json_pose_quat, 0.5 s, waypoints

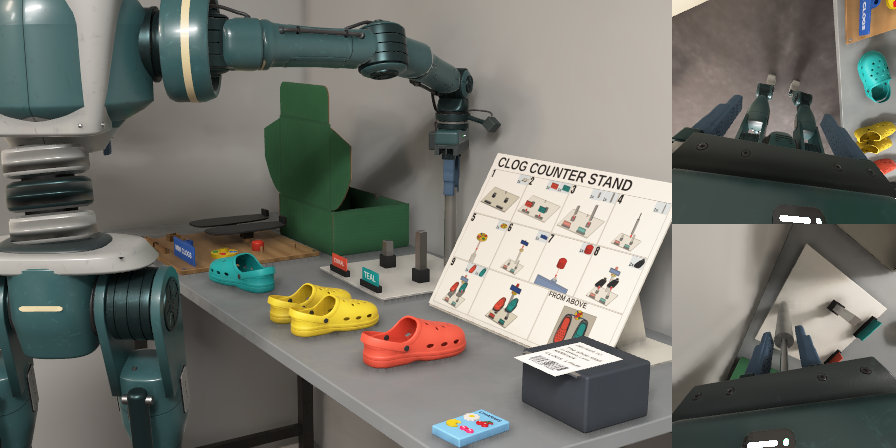R 428 -661 972, 0 1 -100, -95 31 0, 32. L 272 51 1077, 0 0 -100, 0 -100 0, 110. Base. Camera -1431 -455 1294, 98 1 -21, 1 -100 -1
{"right": {"position": [0.428, -0.661, 0.972], "rotation": [0.002, -0.586, 0.811, 0.002], "gripper": 0.032}, "left": {"position": [0.272, 0.051, 1.077], "rotation": [0.000, 1.000, 0.001, 0.000], "gripper": 0.110}, "base": [0.000, 0.000, 0.000]}

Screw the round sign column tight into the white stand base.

{"right": {"rotation": [0.002, -0.824, 0.567, 0.002], "gripper": 0.022}, "left": {"position": [0.271, 0.051, 1.077]}}
